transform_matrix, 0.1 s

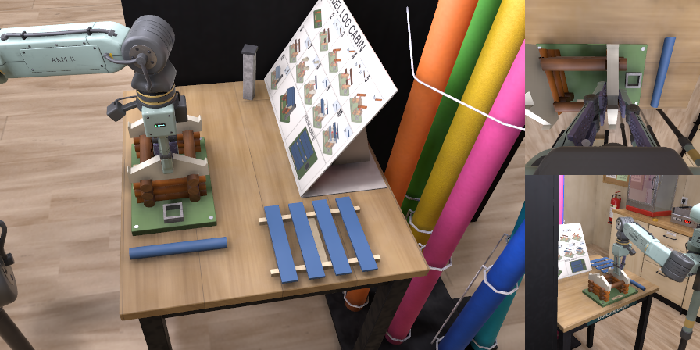R 463 303 118, 1 -1 -100, 10 -99 1, 20. Base. Camera 569 -360 773, 8 68 -73, 100 -8 3
matrix: 0.995 0.100 0.006 0.463 0.100 -0.995 -0.010 0.303 0.004 0.011 -1.000 0.118; gripper: 0.020
base: 0.000 0.000 0.000

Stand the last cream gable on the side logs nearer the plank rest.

matrix: 0.995 0.101 0.005 0.463 0.101 -0.995 -0.009 0.304 0.004 0.010 -1.000 0.118; gripper: 0.030
